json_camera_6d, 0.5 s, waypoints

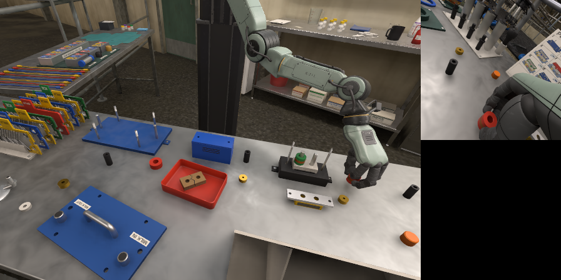R 440 112 648, -2 79 61, 17 61 -78, 23, tips 19 32 149, 31 75 150, 8 74 150, -13 48 75. Camera 518, 2 -79 -62
{"arm": {"position": [0.440, 0.112, 0.648], "rotation": [0.984, -0.093, 0.149, 0.175, 0.607, -0.775], "gripper": 0.023, "thumb": [0.019, 0.032, 0.149], "index": [0.031, 0.075, 0.150], "middle": [0.008, 0.074, 0.150], "ring": [-0.013, 0.048, 0.075]}}

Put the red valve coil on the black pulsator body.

{"arm": {"position": [0.440, 0.109, 0.646], "rotation": [0.984, -0.092, 0.150, 0.175, 0.608, -0.775], "gripper": 0.008, "thumb": [0.020, 0.040, 0.148], "index": [0.030, 0.070, 0.149], "middle": [0.008, 0.072, 0.149], "ring": [-0.013, 0.050, 0.070]}}
